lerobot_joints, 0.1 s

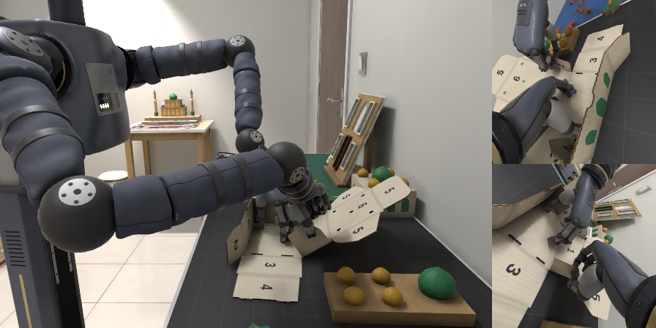R joints 46 35 -52 88 78 -55 -62, 586 -102 57, 36 7 -93, 3 100 9, 0, tips 17 36 106, 20 50 108, 6 46 62, -10 44 55, -22 42 51. L joints 100 12 -139 101 29 -23 92, 500 -7 17, 1 0 -100, -69 73 -1, 71, tips 14 -2 125, 23 -89 125, 6 -87 125, -10 -41 65, -21 -40 58. Torso joints 678. Base. Camera 532 -797 378, -12 96 -24, 99 11 -2
{"right_j1.pos": 46.0, "right_j2.pos": 35.2, "right_j3.pos": -52.3, "right_j4.pos": 88.0, "right_j5.pos": 77.8, "right_j6.pos": -55.0, "right_j7.pos": -61.8, "right_grip.pos": 0, "right_thumb_x.pos": 17.2, "right_thumb_y.pos": 36.4, "right_thumb_z.pos": 106.1, "right_index_x.pos": 19.6, "right_index_y.pos": 50.2, "right_index_z.pos": 107.6, "right_middle_x.pos": 6.5, "right_middle_y.pos": 45.5, "right_middle_z.pos": 62.1, "right_ring_x.pos": -10.2, "right_ring_y.pos": 43.6, "right_ring_z.pos": 55.5, "right_little_x.pos": -22.0, "right_little_y.pos": 41.9, "right_little_z.pos": 50.7, "left_j1.pos": 100.1, "left_j2.pos": 12.4, "left_j3.pos": -139.5, "left_j4.pos": 100.5, "left_j5.pos": 28.7, "left_j6.pos": -22.8, "left_j7.pos": 92.2, "left_grip.pos": 74, "left_thumb_x.pos": 14.2, "left_thumb_y.pos": -1.6, "left_thumb_z.pos": 124.5, "left_index_x.pos": 23.1, "left_index_y.pos": -88.8, "left_index_z.pos": 125.5, "left_middle_x.pos": 6.1, "left_middle_y.pos": -87.4, "left_middle_z.pos": 124.7, "left_ring_x.pos": -9.6, "left_ring_y.pos": -40.5, "left_ring_z.pos": 65.0, "left_little_x.pos": -21.2, "left_little_y.pos": -39.7, "left_little_z.pos": 58.0, "t1.pos": 677.8, "forward.pos": 0.0, "left.pos": 0.0, "turn_left.pos": 0.0}

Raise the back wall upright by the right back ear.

{"right_j1.pos": 42.3, "right_j2.pos": 38.2, "right_j3.pos": -51.5, "right_j4.pos": 94.0, "right_j5.pos": 76.4, "right_j6.pos": -51.4, "right_j7.pos": -60.5, "right_grip.pos": 1, "right_thumb_x.pos": 20.2, "right_thumb_y.pos": 53.4, "right_thumb_z.pos": 95.1, "right_index_x.pos": 22.6, "right_index_y.pos": 35.2, "right_index_z.pos": 95.6, "right_middle_x.pos": 6.5, "right_middle_y.pos": 45.6, "right_middle_z.pos": 62.0, "right_ring_x.pos": -10.3, "right_ring_y.pos": 43.9, "right_ring_z.pos": 55.3, "right_little_x.pos": -21.6, "right_little_y.pos": 41.9, "right_little_z.pos": 50.6, "left_j1.pos": 97.7, "left_j2.pos": 12.3, "left_j3.pos": -139.7, "left_j4.pos": 98.9, "left_j5.pos": 27.5, "left_j6.pos": -22.7, "left_j7.pos": 92.1, "left_grip.pos": 75, "left_thumb_x.pos": 14.6, "left_thumb_y.pos": -3.7, "left_thumb_z.pos": 124.9, "left_index_x.pos": 23.2, "left_index_y.pos": -89.9, "left_index_z.pos": 125.6, "left_middle_x.pos": 6.1, "left_middle_y.pos": -90.0, "left_middle_z.pos": 125.7, "left_ring_x.pos": -9.6, "left_ring_y.pos": -40.5, "left_ring_z.pos": 65.2, "left_little_x.pos": -20.5, "left_little_y.pos": -39.8, "left_little_z.pos": 57.3, "t1.pos": 676.5, "forward.pos": -0.1, "left.pos": 0.0, "turn_left.pos": 0.0}
